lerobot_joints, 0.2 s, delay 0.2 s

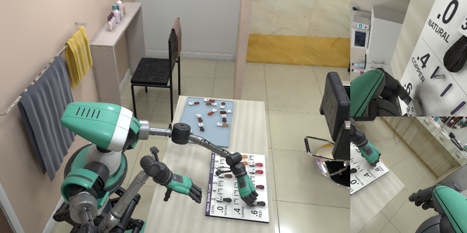R joints 123 55 -62 99 -86 97 -155, 501 -206 1172, 1 1 -100, 92 38 1, 96, tips 15 -12 123, 21 106 124, 4 106 125, -13 107 122, -28 104 102. L joints 90 26 -70 59 86 -48 -67, 760 98 868, 57 10 -82, -17 99 0, 11, tips 14 -28 124, 15 -64 125, 7 -45 63, -10 -43 56, -22 -42 51. Torso joints 160. Base. Camera 735 -1010 2191, -24 76 -61, 96 28 -2
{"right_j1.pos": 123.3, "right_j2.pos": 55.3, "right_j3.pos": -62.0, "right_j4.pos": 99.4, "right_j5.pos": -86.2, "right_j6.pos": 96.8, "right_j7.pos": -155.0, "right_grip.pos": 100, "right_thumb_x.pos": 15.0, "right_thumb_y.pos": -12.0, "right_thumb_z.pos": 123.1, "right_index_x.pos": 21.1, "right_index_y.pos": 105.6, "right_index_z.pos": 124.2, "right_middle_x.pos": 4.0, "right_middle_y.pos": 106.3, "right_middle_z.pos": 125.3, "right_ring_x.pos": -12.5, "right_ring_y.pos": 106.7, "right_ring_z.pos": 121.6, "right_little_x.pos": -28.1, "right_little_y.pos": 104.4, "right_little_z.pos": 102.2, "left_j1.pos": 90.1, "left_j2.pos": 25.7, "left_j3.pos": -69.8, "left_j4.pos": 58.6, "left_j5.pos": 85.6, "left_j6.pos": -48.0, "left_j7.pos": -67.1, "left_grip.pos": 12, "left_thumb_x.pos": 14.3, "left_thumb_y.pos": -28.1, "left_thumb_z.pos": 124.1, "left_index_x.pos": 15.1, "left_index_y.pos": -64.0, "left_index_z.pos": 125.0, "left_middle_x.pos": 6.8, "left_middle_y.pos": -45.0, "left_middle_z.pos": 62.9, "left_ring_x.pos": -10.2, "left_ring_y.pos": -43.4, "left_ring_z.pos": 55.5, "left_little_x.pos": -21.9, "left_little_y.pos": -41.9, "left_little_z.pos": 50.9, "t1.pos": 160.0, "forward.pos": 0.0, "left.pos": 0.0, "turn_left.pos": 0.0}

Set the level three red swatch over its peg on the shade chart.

{"right_j1.pos": 123.3, "right_j2.pos": 55.3, "right_j3.pos": -62.0, "right_j4.pos": 99.4, "right_j5.pos": -86.2, "right_j6.pos": 96.8, "right_j7.pos": -155.0, "right_grip.pos": 100, "right_thumb_x.pos": 14.9, "right_thumb_y.pos": -12.0, "right_thumb_z.pos": 123.1, "right_index_x.pos": 21.1, "right_index_y.pos": 105.6, "right_index_z.pos": 124.2, "right_middle_x.pos": 3.9, "right_middle_y.pos": 106.3, "right_middle_z.pos": 125.3, "right_ring_x.pos": -12.6, "right_ring_y.pos": 106.7, "right_ring_z.pos": 121.6, "right_little_x.pos": -28.2, "right_little_y.pos": 104.3, "right_little_z.pos": 102.2, "left_j1.pos": 89.9, "left_j2.pos": 26.2, "left_j3.pos": -69.7, "left_j4.pos": 59.0, "left_j5.pos": 85.7, "left_j6.pos": -48.1, "left_j7.pos": -67.3, "left_grip.pos": 0, "left_thumb_x.pos": 15.1, "left_thumb_y.pos": -41.4, "left_thumb_z.pos": 120.4, "left_index_x.pos": 16.8, "left_index_y.pos": -51.5, "left_index_z.pos": 121.3, "left_middle_x.pos": 6.7, "left_middle_y.pos": -45.0, "left_middle_z.pos": 62.9, "left_ring_x.pos": -10.5, "left_ring_y.pos": -42.9, "left_ring_z.pos": 55.7, "left_little_x.pos": -21.4, "left_little_y.pos": -41.9, "left_little_z.pos": 50.9, "t1.pos": 159.9, "forward.pos": 0.0, "left.pos": 0.0, "turn_left.pos": 0.0}
